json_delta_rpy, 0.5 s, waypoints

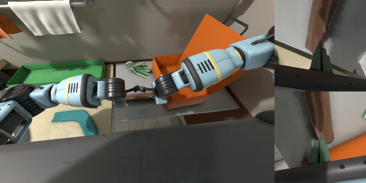R 434 -136 838, 32 -1 -95, 95 4 32, 3. L 431 54 837, 31 1 -95, -95 -3 -31, 2. Base. Head -6 57. Camera 178 -7 1309, 54 -5 -84, -10 -99 0

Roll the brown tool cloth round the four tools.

{"right": {"position": {"x": -13.1, "y": -0.5, "z": -9.5}, "rotation": {"roll": 0.2, "pitch": -2.5, "yaw": -0.1}, "grip": 0.00}, "left": {"position": {"x": -13.1, "y": 0.0, "z": -9.7}, "rotation": {"roll": 0.2, "pitch": -2.2, "yaw": 0.0}, "grip": 0.00}, "base": {"forward": 0.0, "left": -0.1, "turn_left": 0.0}}
